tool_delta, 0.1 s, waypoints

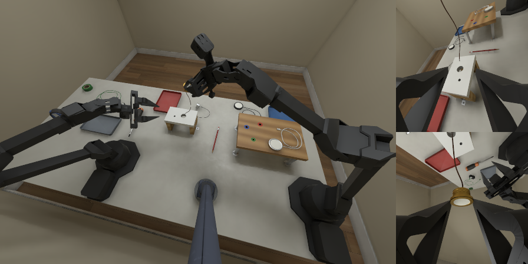R -34 314 401, -69 55 47, -58 -4 -81, 34. L -183 446 385, 86 44 26, 3 46 -89, 42. Camera 1434, 0 85 53, 100 0 0

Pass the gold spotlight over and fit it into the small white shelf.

R511500515501499500491 L500500500500500500499
